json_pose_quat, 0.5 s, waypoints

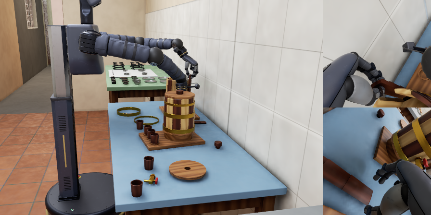R 573 -180 55, -15 1 -99, -5 -100 0, 54, tips 15 12 124, 24 81 125, 7 81 125, -10 40 66, -21 39 59. L 680 16 252, -2 1 -100, -88 48 3, 5, tips 14 -36 124, 23 -55 126, 7 -56 126, -10 -43 56, -22 -42 51. Base. Camera 117 -1744 559, 20 94 -27, 98 -20 2
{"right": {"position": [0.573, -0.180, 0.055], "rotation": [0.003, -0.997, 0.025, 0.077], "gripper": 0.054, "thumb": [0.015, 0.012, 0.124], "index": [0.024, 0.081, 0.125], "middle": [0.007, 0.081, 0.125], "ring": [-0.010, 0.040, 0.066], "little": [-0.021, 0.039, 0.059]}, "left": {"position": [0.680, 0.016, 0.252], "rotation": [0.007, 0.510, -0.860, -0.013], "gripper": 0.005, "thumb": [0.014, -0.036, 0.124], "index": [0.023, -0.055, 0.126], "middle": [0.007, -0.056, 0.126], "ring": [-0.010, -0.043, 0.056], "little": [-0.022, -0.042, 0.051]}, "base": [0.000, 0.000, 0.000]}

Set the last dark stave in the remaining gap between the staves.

{"right": {"position": [0.574, -0.180, 0.035], "gripper": 0.038, "thumb": [0.015, 0.026, 0.123], "index": [0.023, 0.074, 0.125], "middle": [0.007, 0.073, 0.124], "ring": [-0.010, 0.040, 0.064], "little": [-0.021, 0.039, 0.058]}, "left": {"position": [0.668, 0.022, 0.244], "rotation": [-0.015, 0.520, -0.854, 0.004], "gripper": 0.000, "thumb": [0.017, -0.057, 0.116], "index": [0.021, -0.042, 0.121], "middle": [0.005, -0.048, 0.121], "little": [-0.021, -0.041, 0.052]}, "base": [0.000, 0.000, 0.001]}
